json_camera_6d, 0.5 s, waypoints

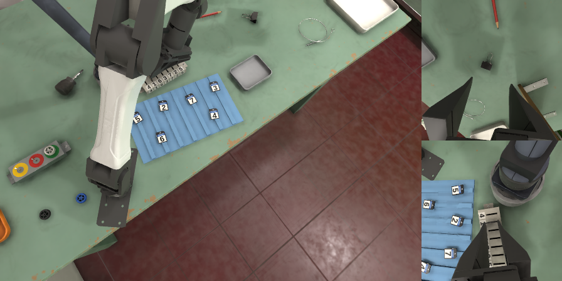R -166 -191 672, -44 55 71, -62 -76 21, 24. L 154 -455 712, -12 30 95, 6 -95 31, 75. Camera 639, 8 -30 -95
{"right": {"position": [-0.166, -0.191, 0.672], "rotation": [-0.657, 0.349, -0.668, -0.615, -0.761, 0.208], "gripper": 0.024}, "left": {"position": [0.154, -0.455, 0.712], "rotation": [-0.991, -0.094, -0.092, 0.062, -0.950, 0.307], "gripper": 0.075}}

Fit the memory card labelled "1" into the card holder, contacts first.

{"right": {"position": [-0.167, -0.189, 0.681], "rotation": [-0.661, 0.354, -0.662, -0.613, -0.763, 0.205], "gripper": 0.022}, "left": {"position": [0.154, -0.455, 0.712], "rotation": [-0.991, -0.094, -0.091, 0.062, -0.950, 0.307], "gripper": 0.075}}
